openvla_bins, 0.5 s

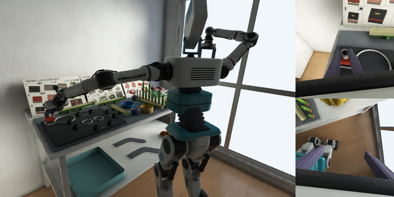R 496 -298 1291, -3 96 28, 94 -7 34, 128. L -647 99 985, -69 48 54, 49 -24 84, 25. Base. Camera 1285, 3 -96 -28

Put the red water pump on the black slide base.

128 128 128 128 128 128 255 128 131 129 126 130 128 1 128 128 128
